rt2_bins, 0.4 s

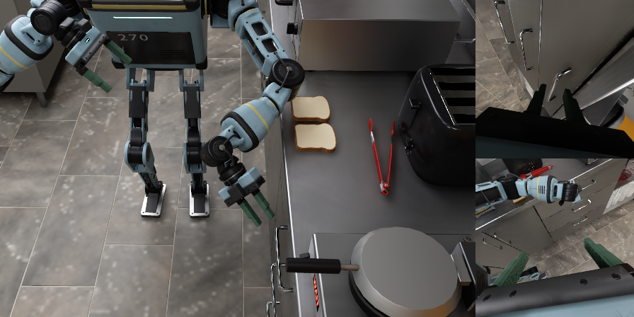R 406 -41 1056, 19 72 -66, 96 -29 -4, 110. L 702 348 822, 57 59 -58, -1 70 71, 34. Camera 1447 268 1824, -69 1 -72, 0 100 1

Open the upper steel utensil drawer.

0 128 128 128 128 128 128 0 145 143 114 128 128 128 176
